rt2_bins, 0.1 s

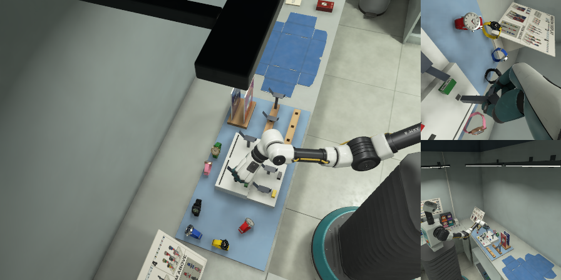R 711 -100 142, 52 -25 -81, 31 95 -9, 2, tips 15 34 124, 16 56 125, 7 45 62, -10 43 56, -22 42 51. Base. Camera 696 453 1397, 9 -49 -87, -100 -7 -7

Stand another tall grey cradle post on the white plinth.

0 128 128 126 126 128 130 255 128 128 128 128 128 128 128 128 128 128 128 128 128 128 128 128 128 128
